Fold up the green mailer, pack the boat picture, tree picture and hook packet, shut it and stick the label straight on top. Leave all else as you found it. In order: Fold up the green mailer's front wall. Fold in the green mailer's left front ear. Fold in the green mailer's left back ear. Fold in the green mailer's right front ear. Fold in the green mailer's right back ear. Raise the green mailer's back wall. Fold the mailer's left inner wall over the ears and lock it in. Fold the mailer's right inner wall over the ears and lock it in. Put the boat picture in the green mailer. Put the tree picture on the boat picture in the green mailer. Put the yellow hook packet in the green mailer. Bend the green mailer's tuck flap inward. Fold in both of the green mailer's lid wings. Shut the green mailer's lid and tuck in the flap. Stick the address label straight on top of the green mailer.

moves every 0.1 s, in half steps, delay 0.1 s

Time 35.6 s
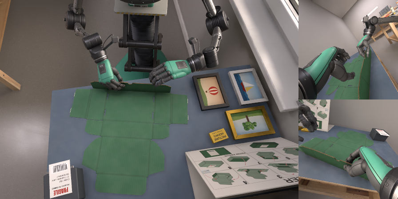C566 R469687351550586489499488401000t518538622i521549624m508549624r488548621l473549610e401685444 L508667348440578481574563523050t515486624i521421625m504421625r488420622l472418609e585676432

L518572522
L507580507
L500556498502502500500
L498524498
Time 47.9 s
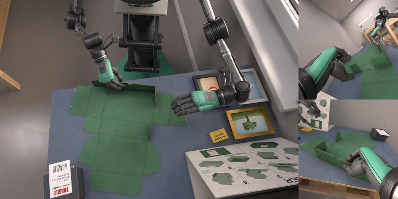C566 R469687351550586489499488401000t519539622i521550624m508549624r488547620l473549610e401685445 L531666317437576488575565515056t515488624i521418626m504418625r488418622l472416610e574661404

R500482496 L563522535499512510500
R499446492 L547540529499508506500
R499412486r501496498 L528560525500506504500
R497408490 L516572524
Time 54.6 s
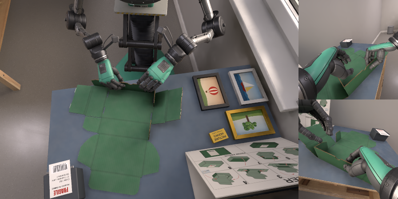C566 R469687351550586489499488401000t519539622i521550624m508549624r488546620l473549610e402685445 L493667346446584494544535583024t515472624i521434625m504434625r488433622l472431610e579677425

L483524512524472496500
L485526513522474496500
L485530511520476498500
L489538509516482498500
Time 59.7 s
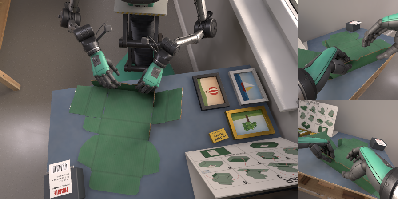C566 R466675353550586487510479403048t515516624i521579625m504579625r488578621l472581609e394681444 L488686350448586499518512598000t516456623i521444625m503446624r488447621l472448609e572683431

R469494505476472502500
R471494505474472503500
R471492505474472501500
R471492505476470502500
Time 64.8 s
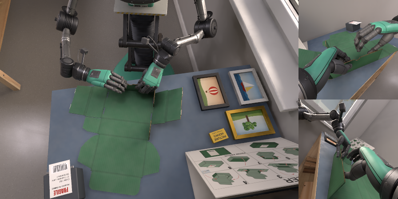C566 R468680347560579486577438482049t514515624i521580625m504579625r488580621l472582609e396676432 L488686350448586499518512598000t517456623i521444625m503446624r488447621l473448609e572683431

hold
R486480482500502500500t501503500i500498500m500497500r500497500l500495500
R469458469500508500500t501508500i500492500m500492500r500492500l500490500
R454444461502520502500t500512500i500488500m500488500r500488500l500488500
R448448462504530504500t500503500i500495500m500496500r500495500l500496500
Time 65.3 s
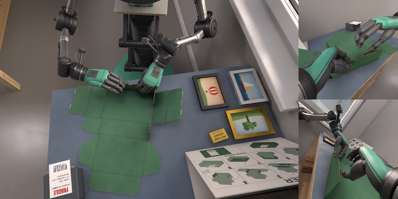C566 R465676344560579484576438481044t515518624i521577625m504576625r488577622l472577609e395675430 L488686350448586499518513598000t517456623i521444625m503446624r488447621l473448609e572683431

R438460459505534509500t501511498i500495499m500497499r500495500l500497500
R428476454507536511500t500501500i500499500m500498500r500498500l500498500
R424490452507536513500t500502500i500497500m500496500r500497500
R425492450507534513500t500501500i500499500m500499500
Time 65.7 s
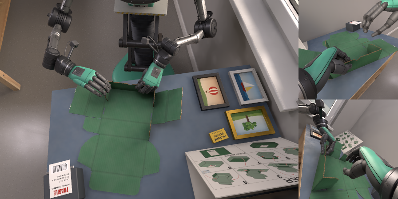C566 R453668337551582475573443462026t516528623i521569625m504569625r488568622l472570609e389670431 L488686350448586499518513598000t517456623i521444625m503446624r488447621l473448609e572683431

R427500448505530509500t502520494i500490497m500495498
R431510445502524504500t500500501i500499500m500499500
R438530437494516495500t500503499i500499500m500498500
R443544432489506489500t499489503i500504502m500502501 L498520498
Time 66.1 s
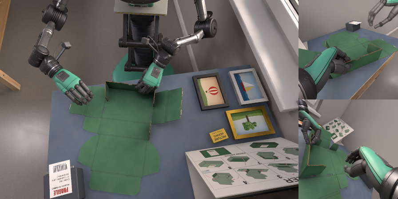C566 R439667328541586469567449447012t516537622i521563623m504565624r488567622l472569609e385666430 L488686350448586499518513598000t517456623i521444625m503446624r488447621l473448609e572683431

R445558428486500484500t499494501 L499488494
R449562428484496482500 L497452488
R463566444486496484500 L495414485502500500500
R482568464491498489500 L497406490
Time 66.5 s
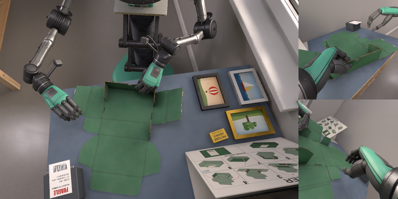C566 R427678313548579461560438450024t515528624i521566625m504567625r488567622l472569609e392668423 L488683349449586500518511598000t517456623i521444625m503446625r488447621l472447609e571682428

R496568483494500495500 L500436496
R503564492
R504542498 L500496500
R504518498
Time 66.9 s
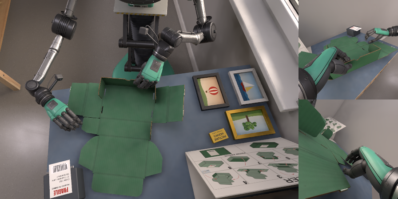C566 R425691308553574458557432453024t515527624i521566625m504567625r488567622l472569609e400668418 L487670347449586500518510598000t517455623i521444626m503446625r488447621l472448609e569679420

R500504500
hold
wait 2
R500500502
R500498504 L502500502
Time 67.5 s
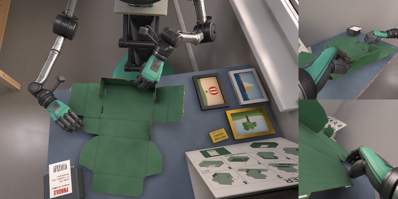C566 R425693307552574458557433453024t515527624i521566625m504567625r488567622l472569609e400668418 L487670347449586500518510598000t517455623i521444626m503446625r488447621l472448609e568679420

R500498504
hold
R500500502
hold
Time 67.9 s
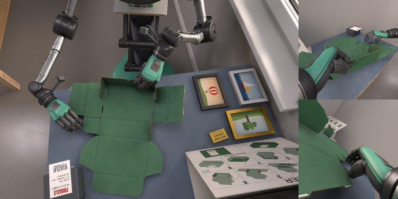C566 R425693308552574458557433453024t515527624i521566625m504567625r488567622l472569609e400669418 L487670347449586500518510598000t517455623i521444626m503446625r488447621l472448609e569679420

hold
L500490502
R504500500 L500480502
R517500496 L500482500
R531502493 L500492500
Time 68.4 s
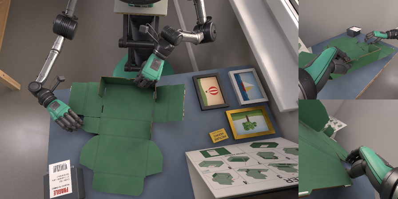C566 R425693308552574458557433453024t515527624i521566625m504567625r488567622l472569609e400669418 L487668348449586500518510598000t517455623i521444626m503446625r488447621l472448609e568679419

R539502490
R539502490 L502504502
R525500492 L501534506
L501570510
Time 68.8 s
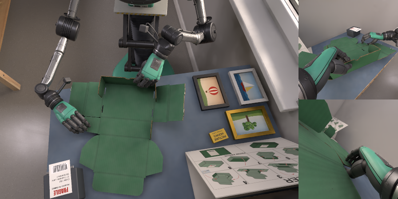C566 R432693306552574458557433453024t515527624i521566625m504567625r488567622l472569609e403669417 L487667348449586500518510598000t517455623i521444626m503446625r488447621l472448609e568679419

L501588512
R502496500500500502500 L503584510
R508484497505500507500 L501568506
R517470494511500513500 L502552504
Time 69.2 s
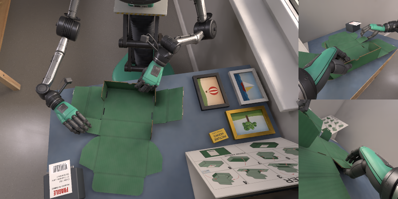C566 R434693306551575458558434453025t515527624i521566625m504567625r488567622l472569609e403670417 L488684350449586500518510598000t517456623i521444625m503446625r488447621l472448609e571682428

R525458490511500513500e483478490 L500530502
R531460491509500511500
R537468490507500509500t501502500
R543474490507500509500
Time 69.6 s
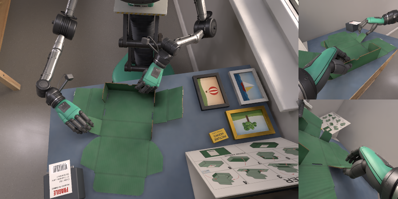C566 R439686305545581463563442449026t515526624i521566625m504567625r488567622l472569609e401666415 L488686350448585499518513598000t518455623i521443626m503446624r488447621l472448609e571683431

R547482491507500509500
R549490491507500509500
R551500489507500509500t500502500
R551506489507500509500t500502500
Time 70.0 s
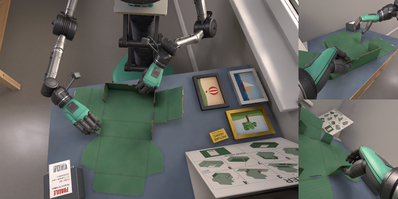C566 R448683303540586467567448446025t515527625i521566625m504567625r488567622l472569609e402664412 L488686350448585499518513598000t518455622i521443626m503445624r488447621l472448609e572683431

R549516489507500507500
R545524491505500507500
R541534492505500507500
R533536491505500507500
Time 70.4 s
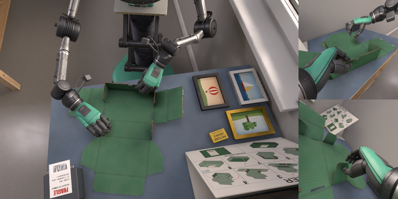C566 R457686302535589471569455444024t515528625i521566625m504567625r488567622l472569609e407662409 L488686350448585499518513598000t518455622i521443626m503445624r488447621l472448609e572683431

R523530492
R513518495
R504510498t501500499
R500506498
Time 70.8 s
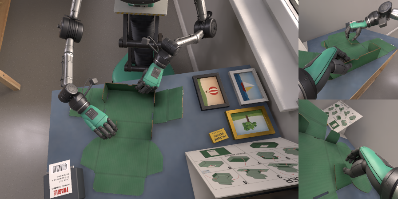C566 R461691301533590473570457443023t515528625i521566625m504567625r488567622l472569609e411662407 L488686350448585499518513598000t518455622i521443626m503445624r488447621l472448609e572683431

hold
hold
Rt500499500
Rt500499501
hold
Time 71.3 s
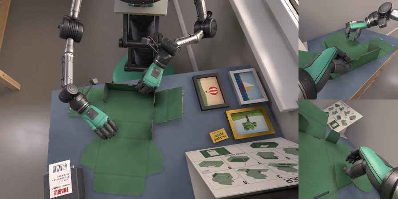C566 R461691301533590473570457443023t515528624i521566625m504567625r488567622l472569609e411663407 L488686350448585499518513598000t518455622i521443626m503445624r488447621l472448609e572683431

R499504494t500498501
hold
hold
R500502498
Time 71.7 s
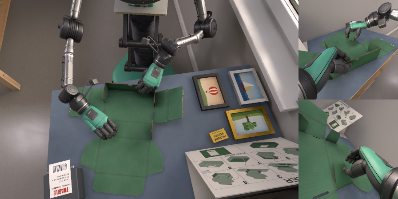C566 R461691301533590473570457443024t515528624i521566625m504567625r488567622l472569609e411662407 L488686350448585499518513598000t518455622i521443626m503445624r488447621l472448609e572683431

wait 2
R499476494500496502500
R495450491500492502500
R488444495495484508500t500499500
R484462502492478515500
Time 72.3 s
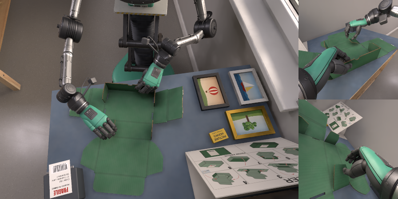C566 R461686300533591474572457445025t515527625i521566625m504567625r488567622l472569609e411660406 L488686350448585499518513598000t518455622i521443626m503445624r488447621l472448609e572683431

R479474508488474521500t500501500
R477480510488472523500
R475484511488472523500
R475482510486472523500
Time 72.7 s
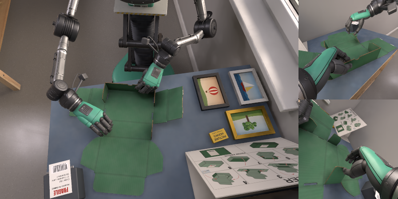C566 R457680302526592472585464461025t515527625i521566625m504567625r488567622l472569609e409655403 L488686350448585499518513598000t518455622i521443626m503445624r488447621l472448609e572683431

R473482509486472523500
R473482507486472523500
R475488508488474523500
R477498508490476519500
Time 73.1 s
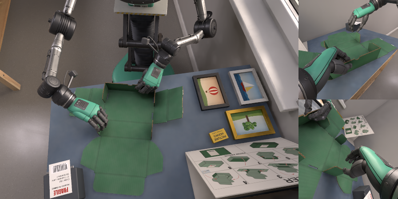C566 R452677304518593467594474479024t515527625i521566625m504567625r488567622l472569609e406651402 L488686350448585499518513598000t518455622i521443626m503445624r488447621l472448609e572683431

R481514506493482513500
R486532503495488508500
R492552499496494502500
R494560497498498498500
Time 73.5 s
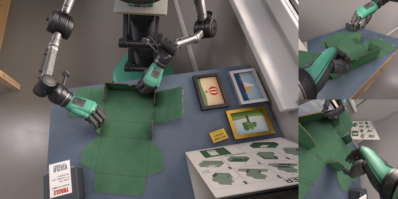C566 R447678306512592462599485496024t515527625i521566625m504567625r488567622l472569609e405650402 L488686350448585499518513598000t518455622i521443626m503445624r488447621l472448609e572683431

R498544498
R500518498500500498500
hold
hold
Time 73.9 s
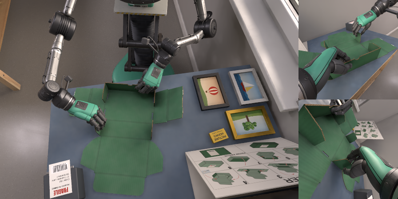C566 R447686306514591461599484497024t515527625i521566625m504567625r488567622l472569609e406653403 L488686350448585499518513598000t518455622i521443626m503445624r488447621l472448609e572683431

hold
R498502496t500506500i500495500m500496500r500495500l500495500
hold
Ri500495500m500495500r500495500l501495500
R500502498500500498500t500505500i500495500m500495500r500495500l501495500
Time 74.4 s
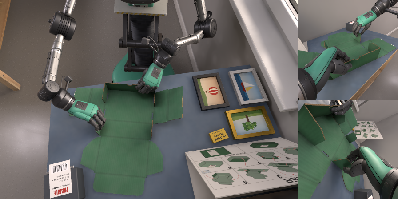C566 R446686306514591461599483497016t515532625i521562625m504563625r488563622l472565609e406653403 L488686350448585499518513598000t518455622i521443626m503445624r488447621l472448609e572683431

Rt500505500i500495500m500496500r500495500l500496500
Rt500505500i500494500m500495500r500495500l500496500
R498502496t500505500i500494500m500495500r500495500l500496500
R498502496500500498500t500505500i500494500m500495500r500495500l500496500
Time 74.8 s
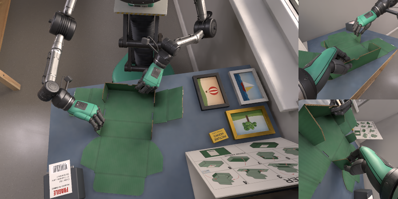C566 R446686306515591461598483497004t515538625i521556626m504558625r487557622l472560609e406653403 L488686350448585499518513598000t518455622i521443626m503445624r488447621l472448609e572683431

Rt500505500i500495500m500495500r500495500l500496500
Rt500503499i500497499m500497500r500496500l500495500
Rt502520492i499489495m500497498r500497499l500494500
Rt504537480i498481490m501493495r501495498
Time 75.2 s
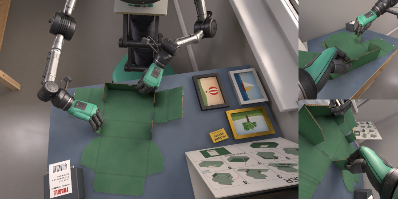C566 R446686306516591461598482497000t515538626i521553626m504553626r487553622l472555609e406653403 L488686350448585499518513598000t518455622i521443626m503445624r488447621l472448609e572683431

R501498506496498502500t507546470i498475486m501490493r501493497
R504492521491498505500t506544471m501489494e467518525
R508488539483500510500i496474486l500499500e449530545
R515488554480500516500r502492496 L500524500504498496500
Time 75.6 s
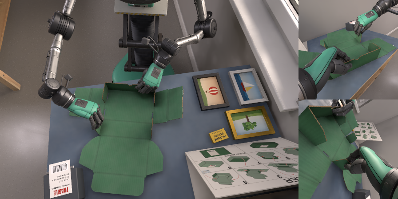C566 R446685308513589457599484499000t515542624i521553626m504553624r487553622l472550609e403655405 L488686350448585499518512598000t518455623i521443626m503446624r488447621l472448609e572683431

R522492557480502522500
R527500551483502528500
R532508541489506533500
R535512534495510534500t507543472r501494497
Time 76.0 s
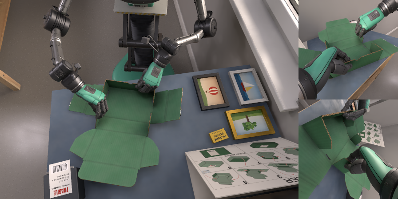C566 R448683316500583445600499498000t515542624i521553626m504553624r488552622l472550609e394660415 L488686351448586499518512598000t518456623i521445625m503446624r488447621l472447609e572683432

R537514530497520528500
R537518528500526518500
R534522526502530502500t508543472i497472485r500496498
R528522521503530488500
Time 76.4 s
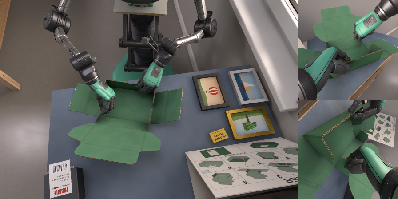C566 R452685321476578442597519485000t515542624i521554626m504552624r488551621l472550609e394660416 L488686350448586499518512598000t518456623i521445625m503446624r488447621l472447609e572683431

R522524520507524475500
R516526520511516467500
R511530515513506469500
R509536509515502475500i497470484m500491496r501497499
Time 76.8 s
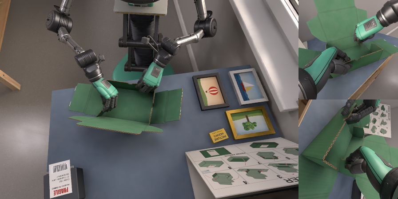C566 R455688325478583449594505467000t513542624i521555626m504552624r487550620l472550609e394665420 L488686350448586499518512598000t518456623i521445625m503446624r488447621l472447609e572683431

R508536501520498478500
R504532496528498479500
R501526490534496477500t509543472i497468482r500499500
R501524490535498475500
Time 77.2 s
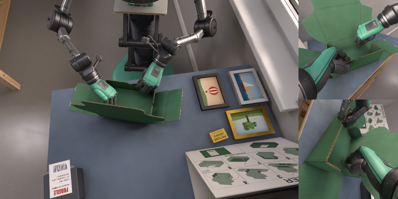C566 R456691327489591459594496466000t516543624i521556627m503551624r488548619l472550609e394666421 L488686351448586499518513598000t518456623i521444625m503446624r488446621l472447609e572683431

R501520490529506477500t506541473i497467482m501494497r500498500
R501518492522514480500
R503520494516516484500
R502520496514514485500t504540474r501498499l496501501
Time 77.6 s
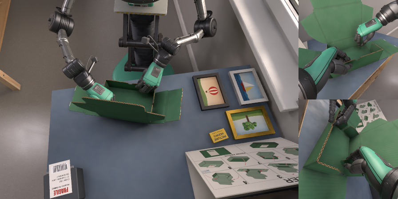C566 R456691326500597474591489460000t518544623i521556627m503551624r488547620l475549609e396665418 L488686350448586499518513598000t518456623i521444625m503446624r488446621l472447609e572683431

hold
R504520496507504495500r501496498l494501501
hold
hold
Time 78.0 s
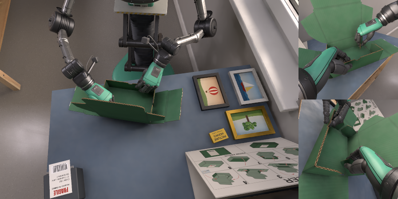C566 R456691326503597476588486455000t518544623i521556627m503551624r488547620l476549609e396666419 L488686350448586499518513598000t518456623i521444625m503446624r488447621l472447609e572683431

Rt504540475l492502501
hold
Rl491502501
R502520500
R501520506504504498500l490502500
R499520510502508498500
R499520514502508498500
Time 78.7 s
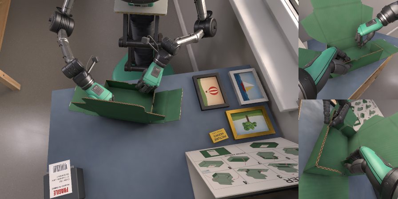C566 R455691327502597476588487454000t517544623i521556627m503552624r488548621l475551609e395666419 L488686350448586499518512598000t518456623i521444625m503446624r488447621l472447609e572683431

R499518514502508498500t504539475r501493496l491500500
R501518514504506498500
R503516510504506498500t505539476m502490495r502490495l494497500
hold
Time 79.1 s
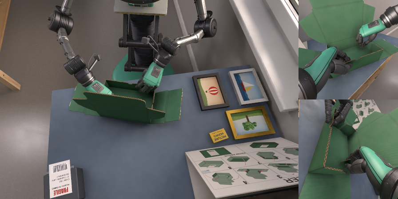C566 R454692329500596473585486450000t515543623i521555626m503553625r487552622l471553610e393668423 L488686350448586499518512598000t518456623i521445625m503446624r488447621l472447609e572683431

hold
R504512504i498470483m501490495r502489494l496497499
hold
hold
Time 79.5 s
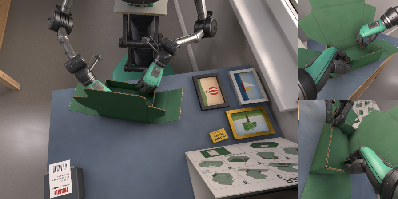C566 R454692329499596473585486449000t515543624i520554626m504554625r488552622l471552610e393668423 L488686350448586499518512598000t518456623i521445625m503446624r488447621l472447609e572683431

R502514502508500497500
R502516500511500495500i498470484l497496499 L500524496
R502518498513502493500 L500524504
R500520498513502493500 L501522512t502469483i498518492m501508496r500504498
L500520516t501489496i499507498m501503499r500502499l500501500
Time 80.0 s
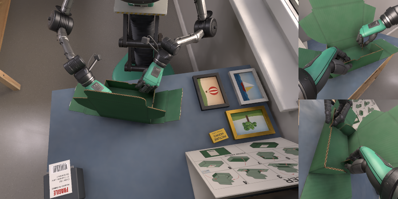C566 R454692329501597475585486449000t515543624i521554626m504553625r488552621l471552610e394667423 L488686351448586499518513598000t518455623i521444625m503445624r488446622l472447610e572683432

L501520514t500501500i501500500m500501500r500501500l501500500
R500522502508502497500m500491496l497497499 L501516508t501501500i503499500m500500499r501500500l500499500
L498510502t500500499i501498500m500499499r501499499l499498500
L498498498t500500499i501497500m500498500r500498499l500499499
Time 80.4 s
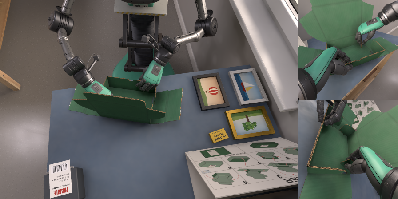C566 R454692329502597476585486449000t515543624i521554626m504553625r488552621l471551610e394667422 L488687353449586499518512598000t518459624i521444625m503444625r488444622l472445610e573684434

L498492498t499504499i500494500m500494500r500494499l500495499
L498478498t498508500m500493501r500493500l500491499
L500462498500502500500t498507501i500498500m500497501r500496500l500493500
L511446495496504498500t498509501i500495500m501494501r500494500l500491500
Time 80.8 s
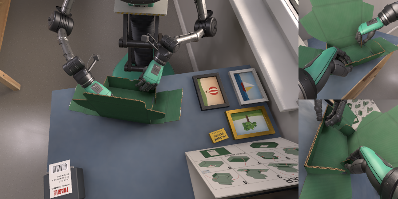C566 R455692329503597477585485449000t515543624i521554626m503553625r488552621l471551610e394667422 L488686354449586500517511598011t517464623i521439625m503439625r488439621l472440609e572683433

L521436490488508495500t499511501i500490500m501491500r499491500l500489500
Rt506539477i498470483r502489494l498497499 L538444486481514490500t499509500
L550460483475520487500
L558472480471522485500r500498500
